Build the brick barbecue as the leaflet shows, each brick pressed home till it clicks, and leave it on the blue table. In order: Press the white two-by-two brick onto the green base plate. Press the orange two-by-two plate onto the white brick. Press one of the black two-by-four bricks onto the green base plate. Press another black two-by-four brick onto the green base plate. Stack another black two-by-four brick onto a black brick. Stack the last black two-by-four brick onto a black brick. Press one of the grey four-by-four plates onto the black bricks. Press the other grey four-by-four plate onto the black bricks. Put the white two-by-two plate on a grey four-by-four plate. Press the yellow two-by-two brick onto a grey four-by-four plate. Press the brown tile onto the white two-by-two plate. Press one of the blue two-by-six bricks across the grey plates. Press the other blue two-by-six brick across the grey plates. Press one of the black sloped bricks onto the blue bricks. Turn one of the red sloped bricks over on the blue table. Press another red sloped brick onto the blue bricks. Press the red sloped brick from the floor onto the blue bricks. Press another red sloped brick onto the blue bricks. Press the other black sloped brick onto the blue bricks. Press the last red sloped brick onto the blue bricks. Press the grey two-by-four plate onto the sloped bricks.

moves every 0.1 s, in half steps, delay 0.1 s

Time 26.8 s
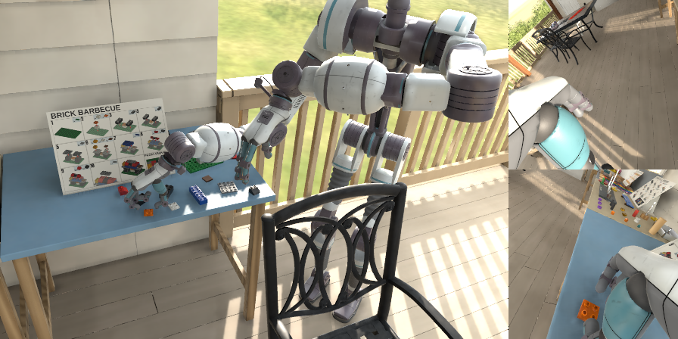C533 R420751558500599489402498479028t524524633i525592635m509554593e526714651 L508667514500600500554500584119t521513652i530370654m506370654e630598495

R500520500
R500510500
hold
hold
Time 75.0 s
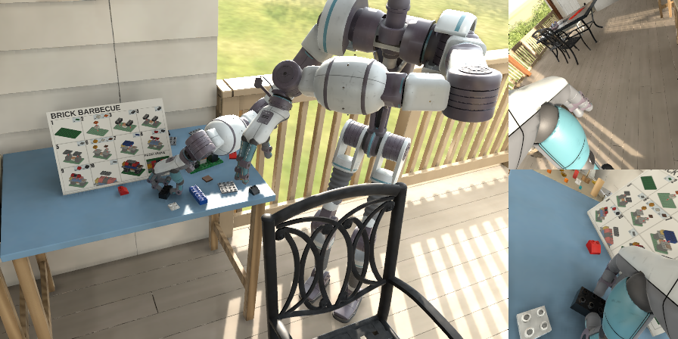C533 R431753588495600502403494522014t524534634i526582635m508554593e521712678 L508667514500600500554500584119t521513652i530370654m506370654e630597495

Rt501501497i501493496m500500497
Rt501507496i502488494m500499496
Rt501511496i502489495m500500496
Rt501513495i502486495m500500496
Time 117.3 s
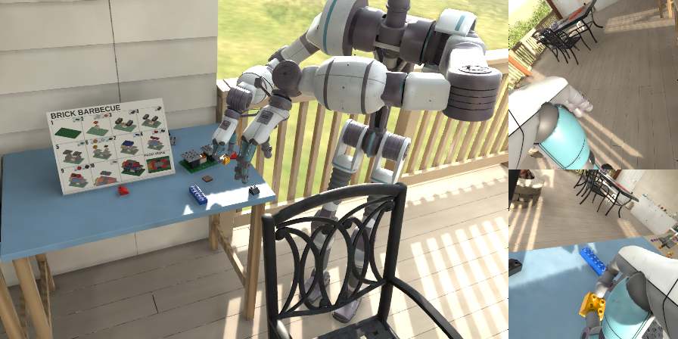C533 R479737626498600495444495417014t525534634i526580636m509556579e543679754 L508667514500600500554500584119t521513652i530370654m506370654e630597495

R402484528501524501500
R402488528501524501500
R402492528500524503500
R405496525500522503500
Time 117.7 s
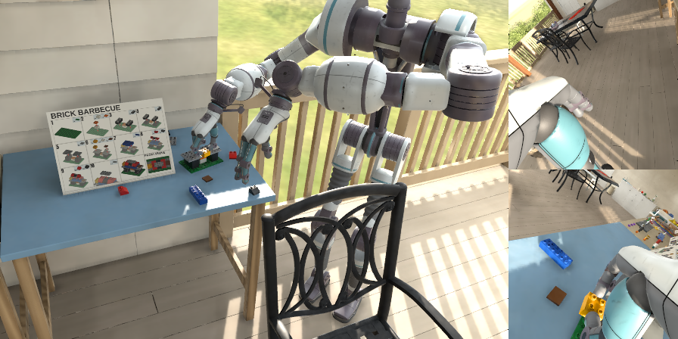C533 R459734631497600496431495428014t525534634i526580636m509556579e538680751 L508667514500600500554500584119t521513652i530370654m506370654e630597495

R416504522501520501500
R445516515501514501500
R476530507
R497532503
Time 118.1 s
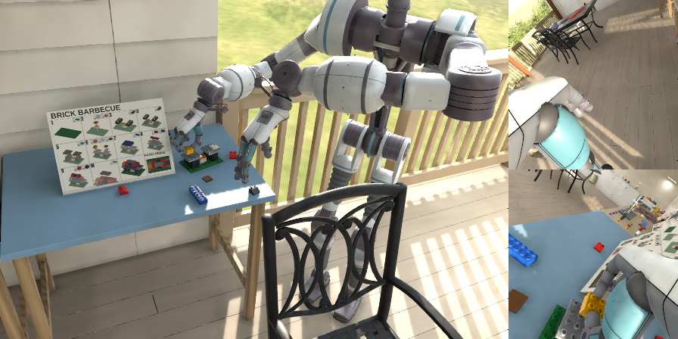C533 R444736635497600497422495437014t525534634i526580636m509556579e534683746 L508667514500600500554500584119t521513652i530370654m506370654e630597495

R501524501
R501512499
hold
hold
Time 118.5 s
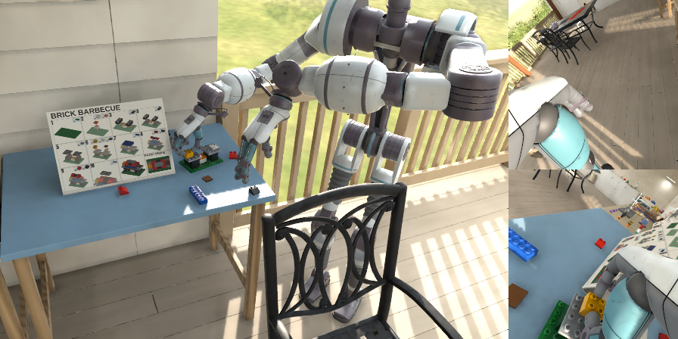C533 R444740635496600497422495437014t525534633i526580636m509556579e535685745 L508666514500600500554500584119t521514652i530370654m506370654e630597495

hold
R500504500501502499500
R499504499504502496500
R499512499
R499520499
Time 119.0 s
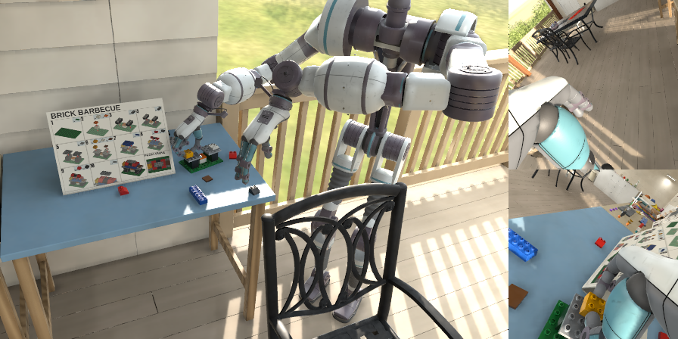C533 R444740635497600498422496438014t525534633i526580636m509556579e534685745 L508667514500600500554500584119t521513652i530370654m506370654e630597495

R501524501
R501520501
R501514501
R501504501
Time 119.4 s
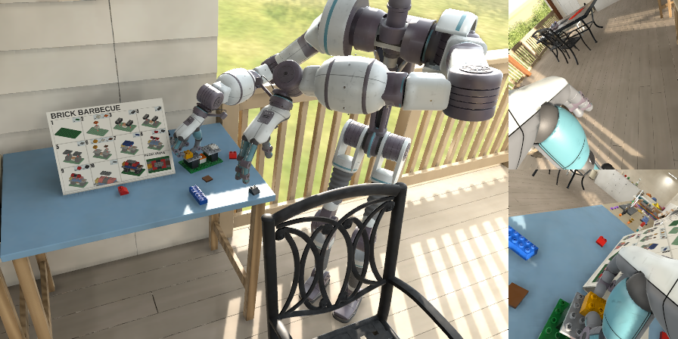C533 R444741635497600498422497438014t525534633i526580635m509556579e534685744 L508666514500600500554500584119t521514652i530370654m506370654e630597495

hold
hold
R501504501
hold
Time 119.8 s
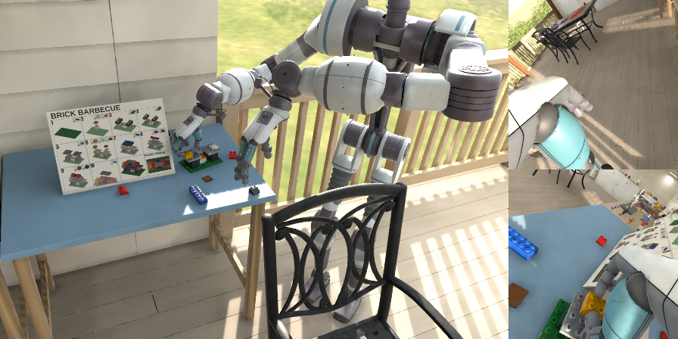C533 R444741635497600499422497438014t525534633i526580635m509556579e533685744 L508667514500600500554500584119t521513652i530370654m506370654e630597495

R500504500t500509497i502488495
R500502500t500503499i501496499
R500500500t500499500i500501500
hold
R500500500t500499500
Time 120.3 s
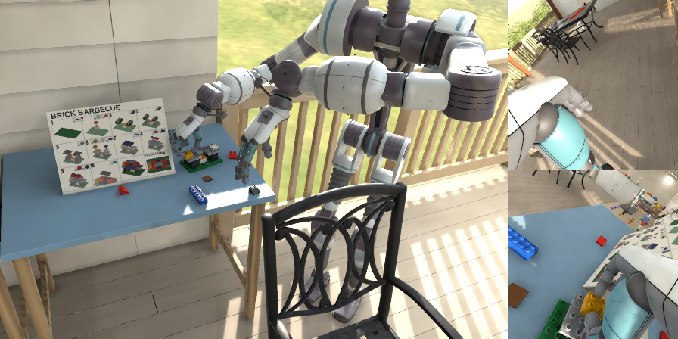C533 R444740635497600499422497438016t525533633i526582636m509556579e533685744 L508667514500600500554500584119t521513652i530370654m506370654e630597495

R500498500t500499500i500501500
R500490500t500497500i499503500
R501470499t500493501i499508500m500499504
R507454493t500491501i499510499m500500507
R530464474497498497500t500495500m500500507
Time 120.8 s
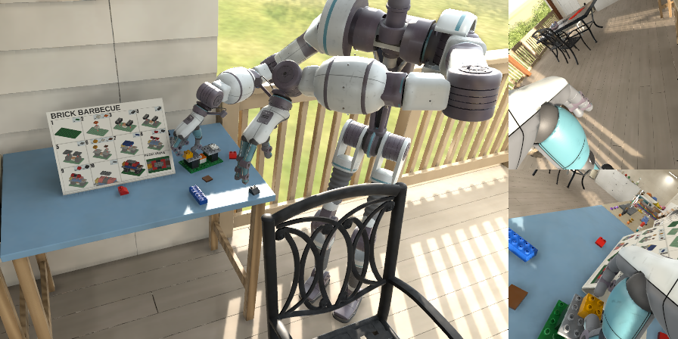C533 R444738635497600499422497438021t525529634i525585636m509556580e533684745 L508667514500600500554500584119t521513652i530370654m506370654e630597495

R550488454494498494500t500499499i500503500m500500507
R562516443493498493500m500499506
R562532440492496494500m500499505
R558548444492496494500
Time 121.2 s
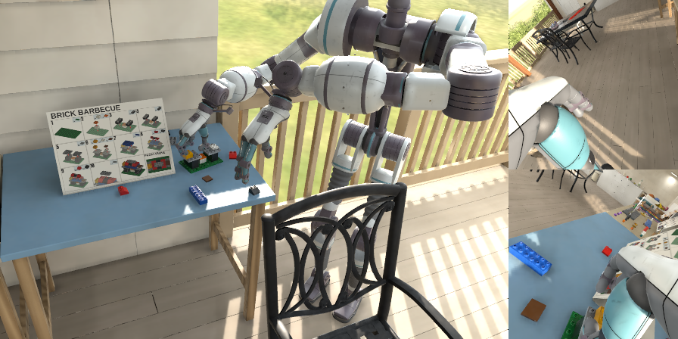C533 R453734627500600496422497437029t524524634i525592635m509555589e534686743 L508667514500600500554500584119t521514652i530370654m506370654e630597495

R552554450492496494500m500500502
R542552463494498494500
R530540474496498496500
R516524485497498497500
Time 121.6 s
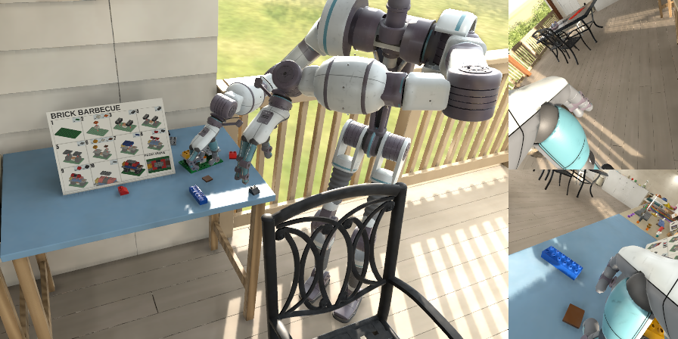C533 R464744617504599491424497435029t524524633i525592635m509554593e539694738 L508667514500600500554500584119t521513652i530370654m506370654e630597495

hold
hold
hold
R499518501
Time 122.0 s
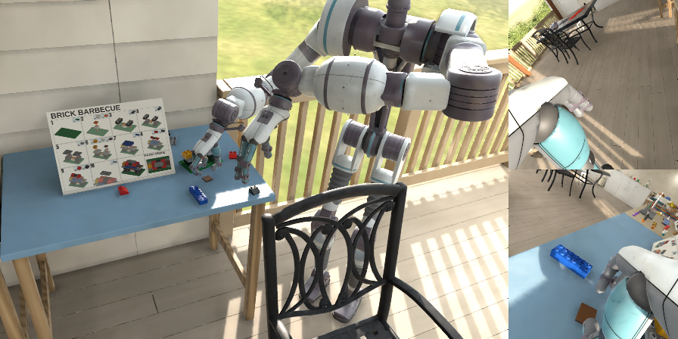C533 R466747615506599490424498435029t524524633i525592635m509555593e540695737 L508667514500600500554500584119t521513652i530370654m506370654e630597495

R499536501
R500540503497500500500
R500532503
R501518501
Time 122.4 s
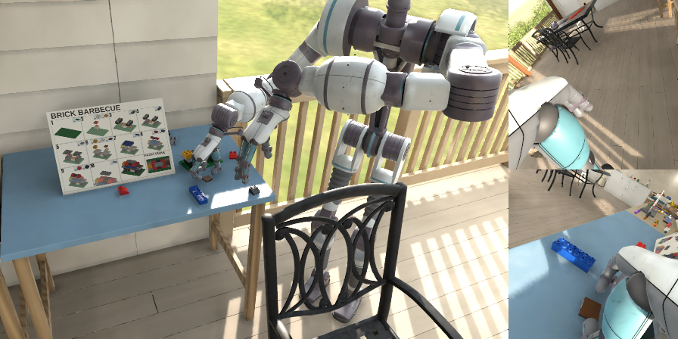C533 R466753615506599489425497434029t524524633i525592635m509555593e541696736 L508667514500600500554500584119t521513652i530370654m506370654e630597495

hold
hold
R500502500t500501500i500499500
R499504499t499504500i500495500
Rt500508500i501492500
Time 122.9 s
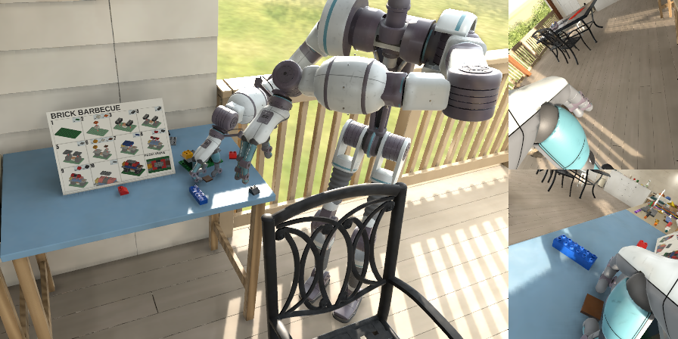C533 R466755615506599489424497435028t524524633i525592635m509555593e543697736 L508667514500600500554500584119t521513652i530370654m506370654e630597495

Rt500510500i501490500
Rt500510500i501490500
Rt500507500i501495500
Rt500499500i500499500
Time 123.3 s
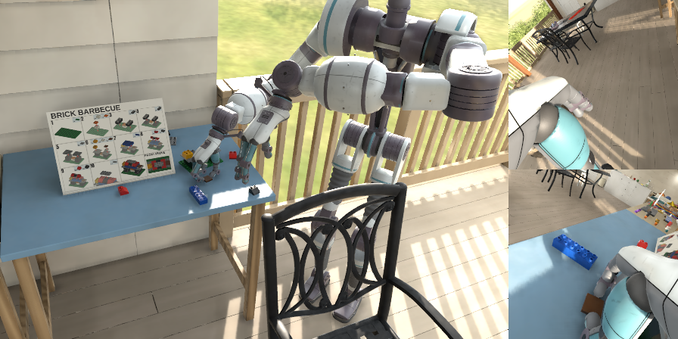C533 R466755615506599489424497435013t524534633i526581635m509555593e542697736 L508667514500600500554500584119t521513652i530370654m506370654e630597495

R500502500t500496498i500497498m500500499
R500498500t500497499i500496498m500499496
R500492500i500497499
R500480500t500502500i500497500m500500496
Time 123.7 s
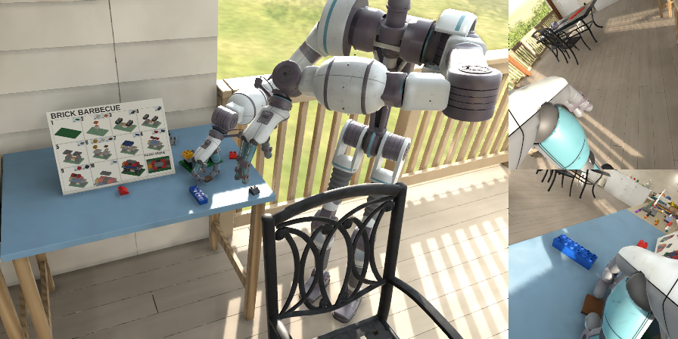C533 R466755615506599489424497435014t524531632i526579634m509554591e542697736 L508667514500600500554500584119t521513652i530370654m506370654e630597495

R500470500t500503499i500496499m500500497
R500466500t501504499i501495499m500500497
R500468500t500505498i501494498m500500497
R500480500i501493497m500501497
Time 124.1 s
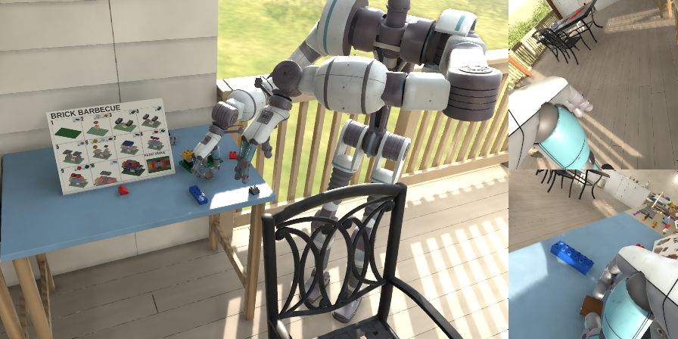C533 R466750615506599488424497435013t525532633i526579635m509554587e541696737 L508667514500600500554500584119t521513652i530370654m506370654e630597495

Rt499505498i501492497m500501497
Ri502491496m500501497
Rt500506497
R500496506i502490496m500500498
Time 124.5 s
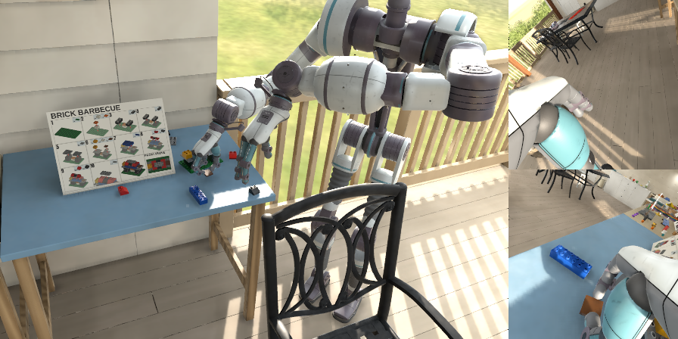C533 R466747615506599488424497435013t524533634i526579636m509555583e541695737 L508667514500600500554500584119t521514652i530370654m506370654e630597495

R502480528499502499500
R505462557497502497500t500507496m500500498
R507456582497502497500
R507456596496502496500
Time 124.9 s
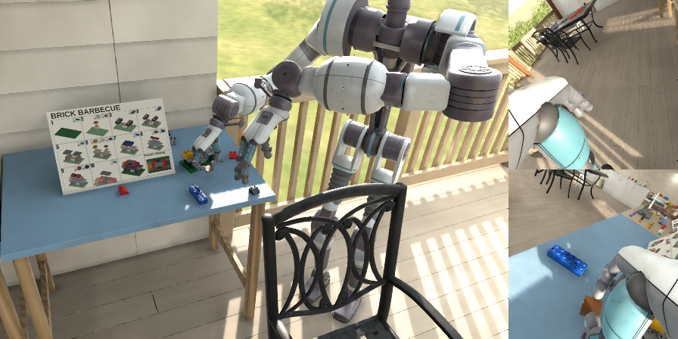C533 R466744620506599488424497435013t525533634i527579636m509555581e542692742 L508667514500600500554500584119t521513652i530370654m506370654e630597495

R508466603496502496500
R508474606496502496500
R508482606496502496500
R507488599496502496500
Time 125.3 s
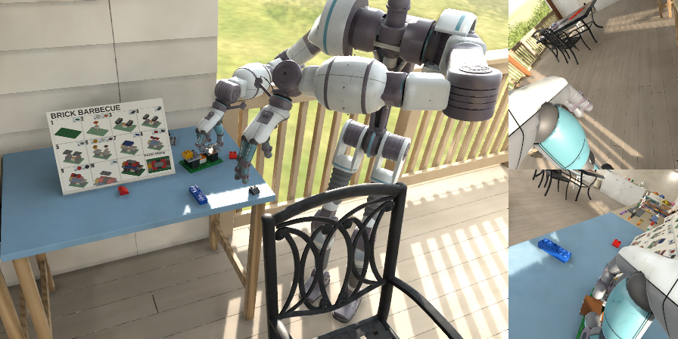C533 R467736641508598485423497436013t525533634i527579636m509555580e551679757 L508667514500600500554500584119t521514652i530370654m506370654e630597495

R504508568
R502526534
R501532510
R500526503
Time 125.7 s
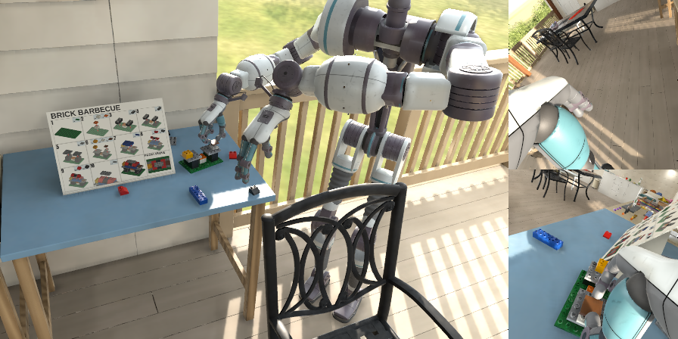C533 R469736655510598482422496437013t525533634i527579636m509555580e559671765 L508666515500600500554500584119t521514652i530370654m506370654e630597495

R500516500
hold
hold
hold
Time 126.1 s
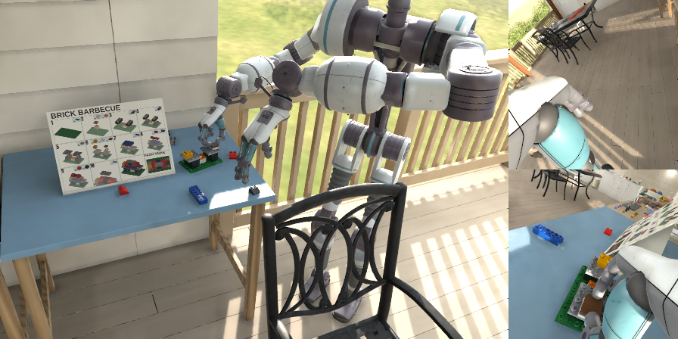C533 R469739655510598483422496437013t525533634i527579636m509555580e560671764 L508666514500600500554500584119t521513652i530370654m506370654e630597495

R500502500500498497500
R500500500
hold
R499500499
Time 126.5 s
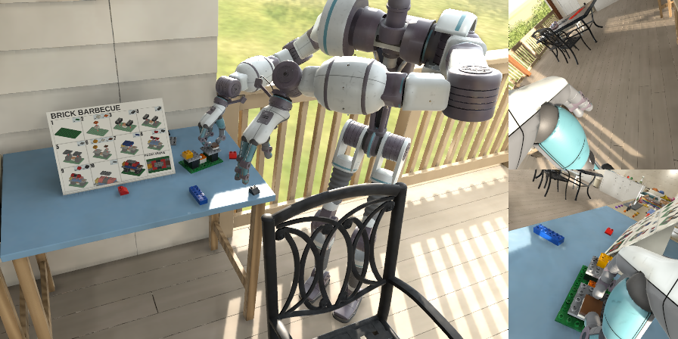C533 R469739655511598482423497437013t525533634i527579636m509555580e559670765 L508667514500600500554500584119t521514652i530370654m506370654e630597495

R500502497
R500504500
R500512500
R500518500
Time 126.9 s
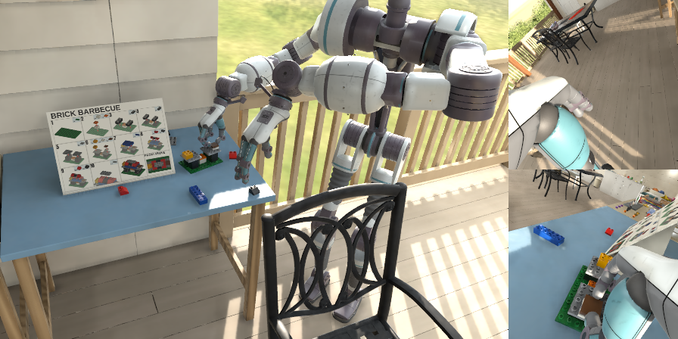C533 R469739655511598482423497437013t525533634i527579636m509555580e558671765 L508666514500600500554500584119t521513652i530370654m506370654e630597495

R500520500
R500518500
R500510500
R500504500
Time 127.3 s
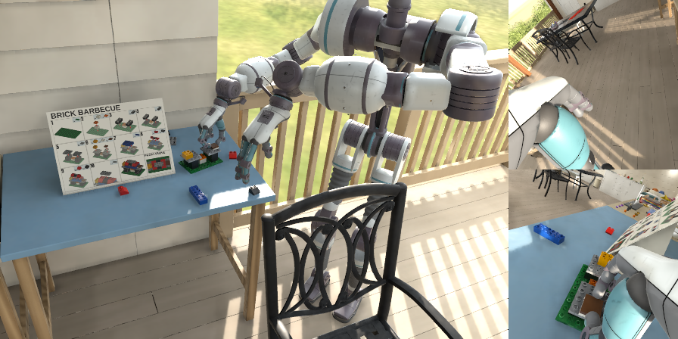C533 R469740655511598482423497437013t525534633i527579636m509555580e558671764 L508667514500600500554500584119t521513652i530370654m506370654e630597495

R500502500
hold
hold
hold
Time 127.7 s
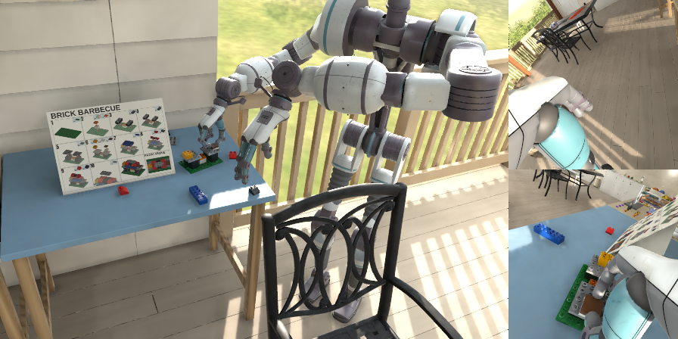C533 R469740655511598483423497437013t525534634i527579636m509555580e558671764 L508667514500600500554500584119t521513652i530370654m506370654e630597495

Rt500505498i501492497m500500499
R500500500t500502499i500497499
Rt500499500i500501500m500500501
R500498500m500500501
R499496501t500498500i500501500
R499490499t500498500i500503500m500500501
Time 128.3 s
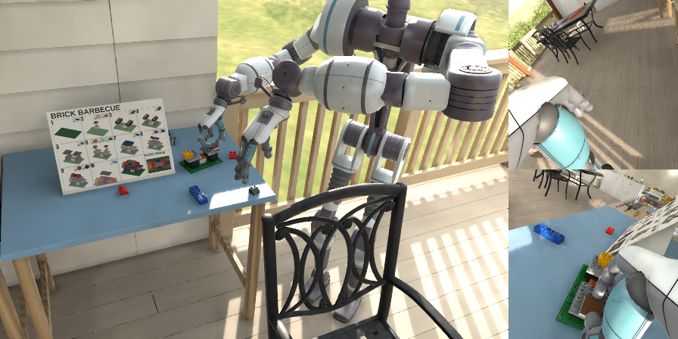C533 R469740655511598483423497437014t525533634i527580636m509555580e558671764 L508667514500600500554500584119t521513652i530370654m506370654e630597495

R498474480t500495500i499507500m500499506
R495462455503502503500t499493500i498509499m500499509
R492468422504506504500t499492501i498509499m500499509
R488484398507508504500t500496500m500500506
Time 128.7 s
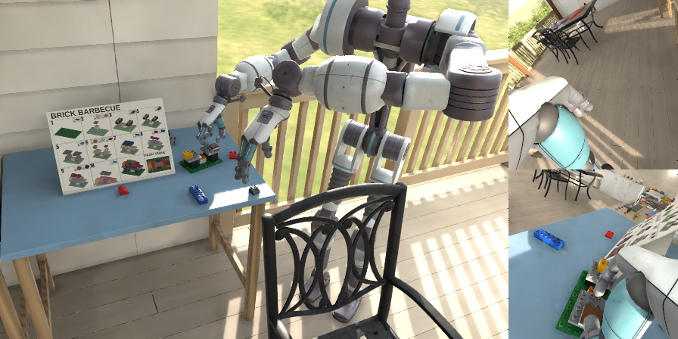C533 R468736651510598483422497437022t525528634i526587636m509554586e556672763 L508666515500600500554500584119t521514652i530370654m506370654e630597495

R485496387508506506500t500499499m500500504
R484500385510506507500t500501499
R487506385507506507500
R487510385507508507500
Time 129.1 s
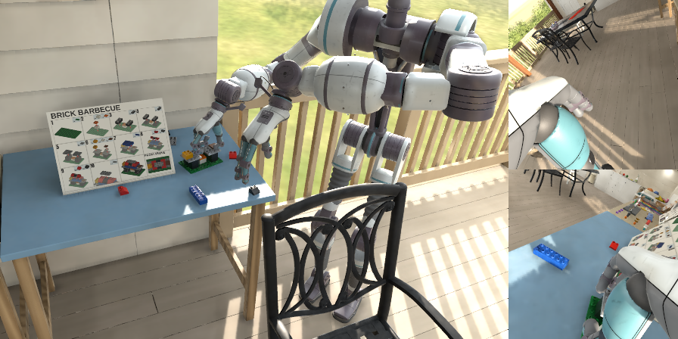C533 R465734630506599488420498441029t524524633i524592635m509554592e544686749 L508667514500600500554500584119t521513652i530370654m506370654e630597495

R488516387507506507500
R487520388507506507500
R488526389508506506500
R488528392508508506500
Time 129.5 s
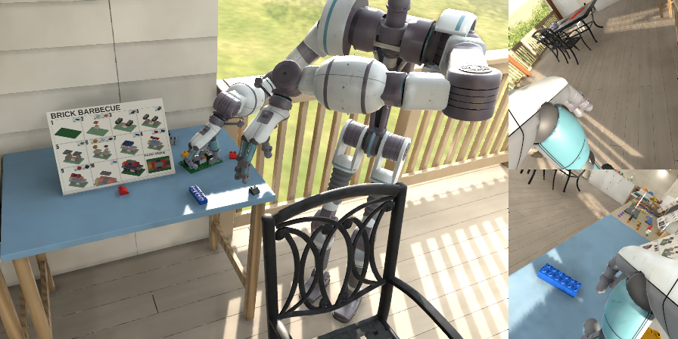C533 R462737607501600493417497444028t524524633i524592635m509554593e533699728 L508666514500600500554500584119t521513652i530370654m506370654e630597495

R490526406506506506500
R493522426503504506500
R497512459501502504500
hold
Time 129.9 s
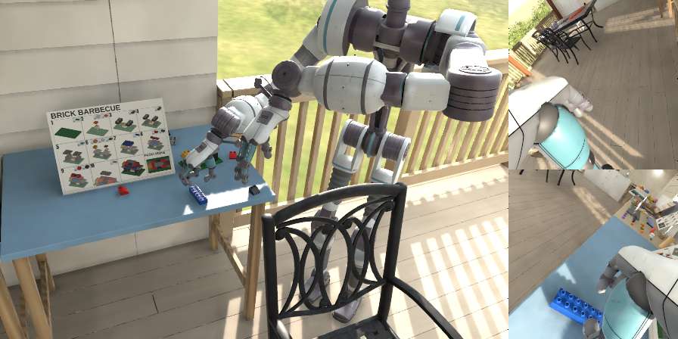C533 R460743587497600498415497448028t524524633i524592635m509554593e529707707 L508667514500600500554500584119t521513652i530370654m506370654e630597495

hold
hold
R500502500500500500500
hold
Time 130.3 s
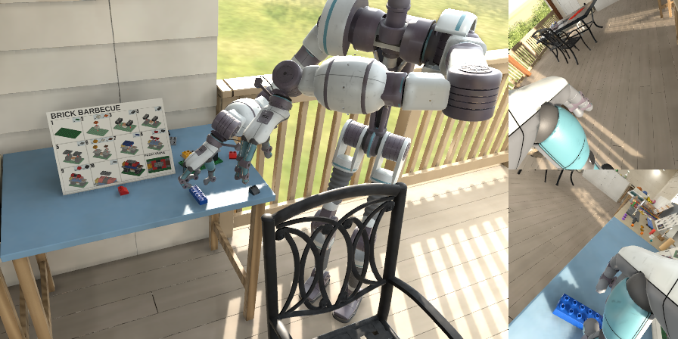C533 R460743586496600498415496448028t524524633i524592635m509554593e528708705 L508667515500600500554500584119t521513652i530370654m506370654e630597495

R500510500
R500522500
R500534500
R500538500
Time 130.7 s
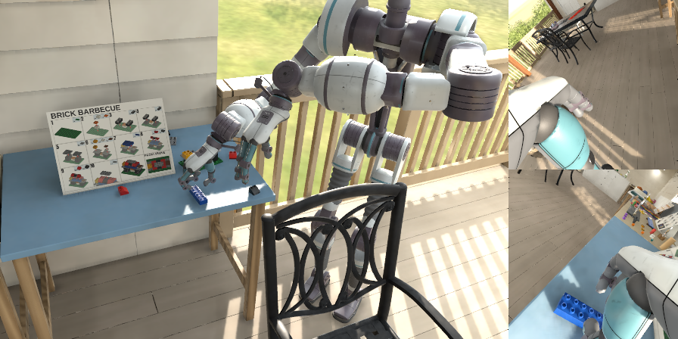C533 R460745585496600498415496448028t524524633i524592635m509554593e529709705 L508667514500600500554500584119t521513652i530370654m506370654e630597495

R500536500
R500530500
R499520501
hold
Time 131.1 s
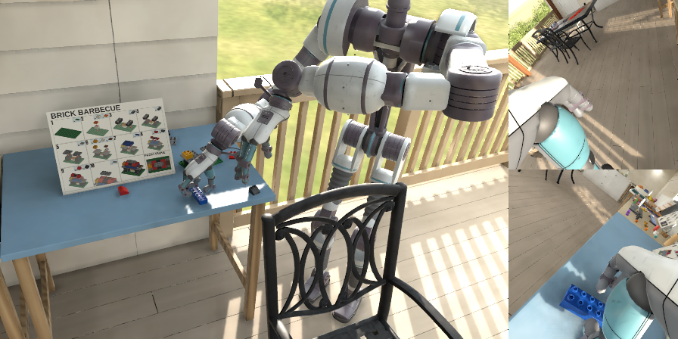C533 R460752586497600498415496448028t524524633i524592635m509554593e531710705 L508667514500600500554500584119t521513652i530370654m506370654e630597495

hold
hold
Rt500503500i500497500
Rt500506500i501493500
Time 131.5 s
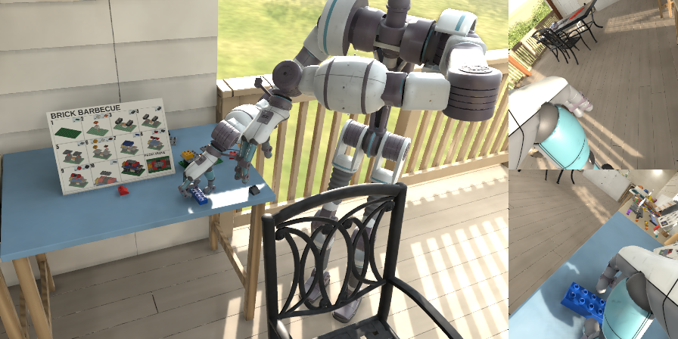C533 R460753586496600498415496448028t524524633i524592635m509554593e532710705 L508667514500600500554500584119t521513652i530370654m506370654e630597495

R500498500t500509500i501490500
Rt500511500i501490500
Ri501490500
Rt500499500i500500499
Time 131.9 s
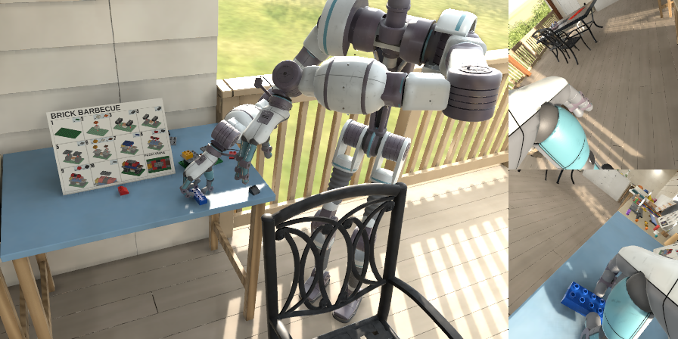C533 R460753586496600498415496448013t524534634i526582635m509554593e532710705 L508667514500600500554500584119t521513652i530370654m506370654e630597495

Rt501499498i501496497m500500499
Rt501505496i502491495m500500496
Rt501510495i502487495
Ri502489496m500500496
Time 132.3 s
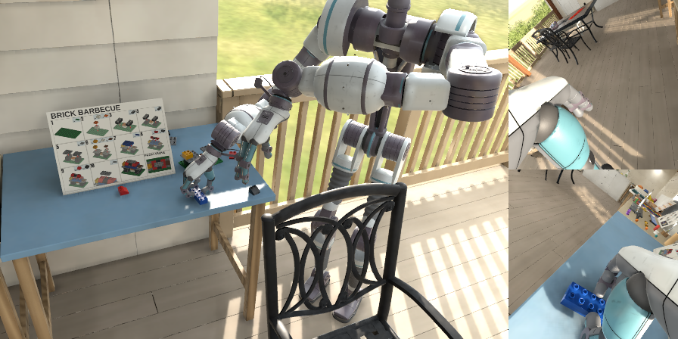C533 R460753586496600498415496448013t525533632i526580634m509554590e532710705 L508667514500600500554500584119t521513652i530370654m506370654e630597495

R500498500t500513496i502485495m500500496
R500494500m500500496
R500486500m500500496
R500474500m500500496
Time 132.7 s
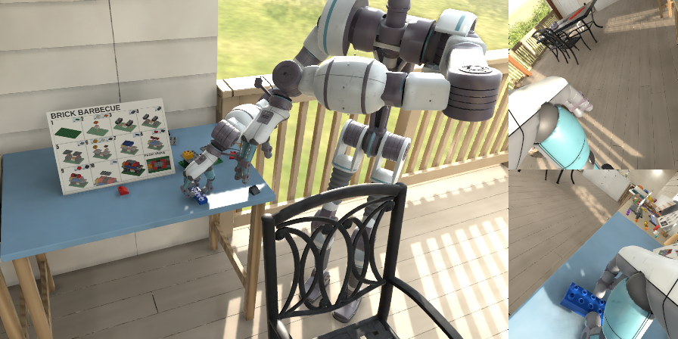C533 R460752586496600498415496448013t524534634i526580635m509554585e532710705 L508667514500600500554500584119t521513652i530370654m506370654e630597495

R500468500e483494503
R500466500m500500497
R500474500
Rm500501498
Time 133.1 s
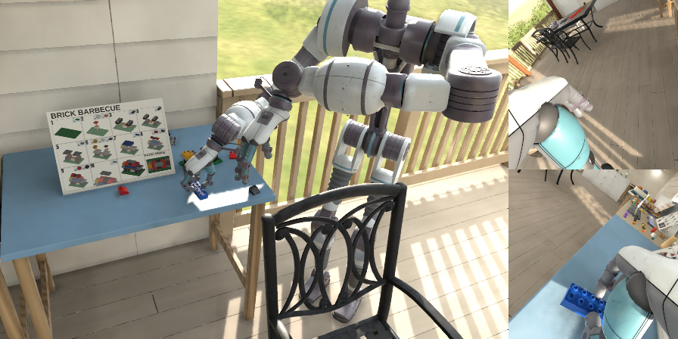C533 R460746586496600498415496448013t524534634i526580636m509554581e529709706 L508667514500600500554500584119t521513652i530370654m506370654e630598494

hold
hold
hold
R500472514514506497500
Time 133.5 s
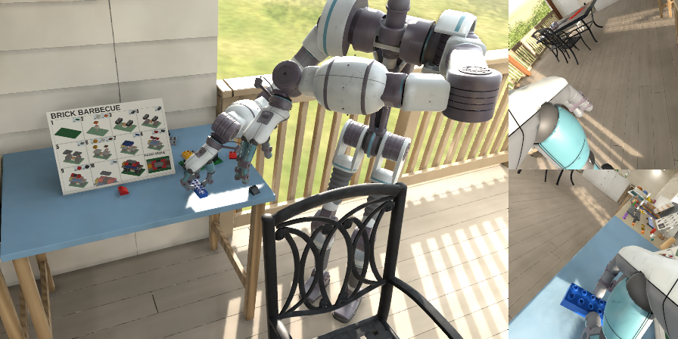C533 R460745586496600498415496448013t524534634i526580636m509555579e529709705 L508667514500600500554500584119t521513652i530370654m506370654e630598495

R499444531526510495500
R495424549530508493500
R493428568523502492500
R491434580503488494500e495468564
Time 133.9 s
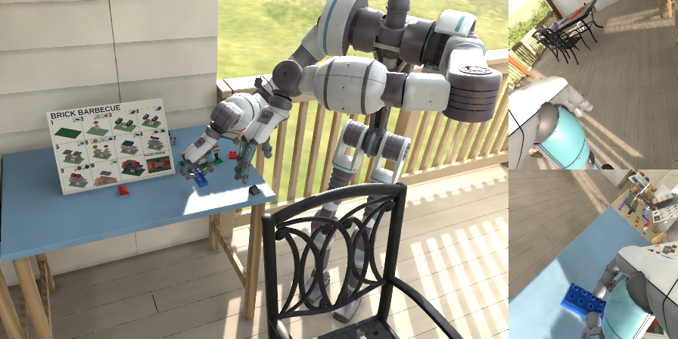C533 R459734593499599513412506452013t524534634i526580636m509555579e523706704 L508667514500600500554500584119t521514652i530370654m506370654e630597495

R490440588480474497500e539474601
R491444592469464502500e574478615
R493444593465462506500e584470619
R493442593471468519500
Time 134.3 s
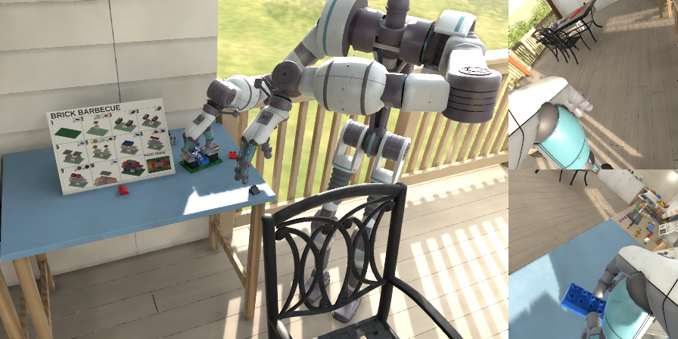C533 R457722610499600500423499436013t524534634i526580636m509555579e528701721 L508667515500600500554500584119t521513652i530370654m506370654e630598494

R495448593481478532500
R500464578492506532500
R505484559501536521500
R508502540504554510500
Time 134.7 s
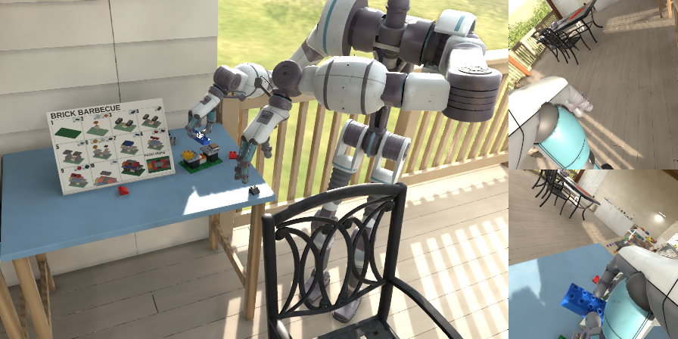C533 R456713627481597489429478433013t524534634i526580636m509555579e546695740 L508666515500600500554500584119t521513652i530370654m506370654e630598495

R507512527506560500500
R505516520504562496500
R504518518503562492500
R505520517500562492500
